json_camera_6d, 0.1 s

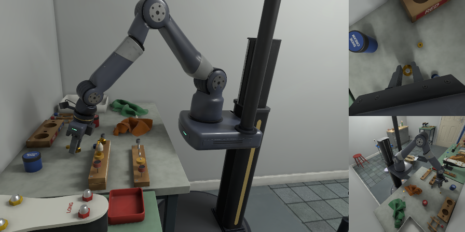R -365 117 783, -38 87 32, 0 -35 94, 26. Base. Camera 1242, 8 -94 -35
{"arm": {"position": [-0.365, 0.117, 0.783], "rotation": [-0.925, -0.355, -0.136, -0.003, -0.351, 0.936], "gripper": 0.026}, "base": [0.000, 0.000, 0.000]}

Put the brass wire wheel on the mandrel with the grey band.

{"arm": {"position": [-0.352, 0.080, 0.770], "rotation": [-0.925, -0.369, -0.095, 0.041, -0.346, 0.937], "gripper": 0.021}, "base": [0.000, 0.000, 0.000]}
